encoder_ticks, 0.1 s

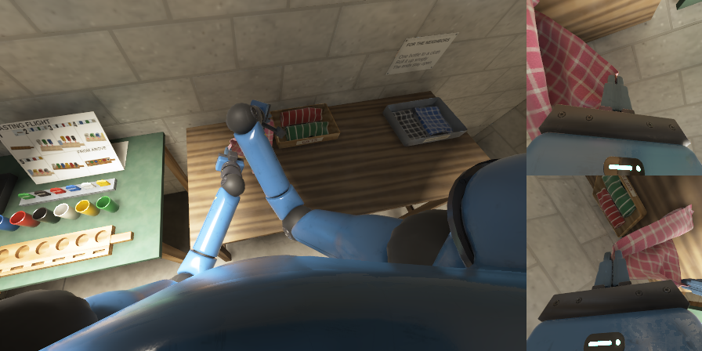R joints -26 22 111 -40 -100 -50, 601 -123 402, 61 -41 -68, -56 38 -74, 6. L joints -31 2 97 -43 -47 20, 598 34 246, 91 3 -42, 16 89 43, 2. Torso joints 845. Base. Camera 94 -13 932, 47 -9 -88, -19 -98 0
1757,2293,3312,1592,906,1482,6,1695,2069,3152,1556,1518,2274,2,845,0,0,2048

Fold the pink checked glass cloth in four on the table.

1776,2259,3369,1638,924,1421,4,1711,2054,3217,1629,1478,2107,3,845,0,0,2048
